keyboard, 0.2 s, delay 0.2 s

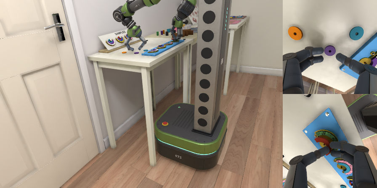R 226 255 1414, -14 97 18, 45 22 -86, 1, tips 0 -10 130, 12 8 131, -12 8 131. L -58 268 1203, 0 100 0, 100 0 -7, 28, tips 0 23 129, 12 -22 131, -12 -22 131. Base. Camera 1087, -4 44 90, 100 9 0

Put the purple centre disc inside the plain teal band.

R> d1 f3 s1 k1 x1 L> f6 x1
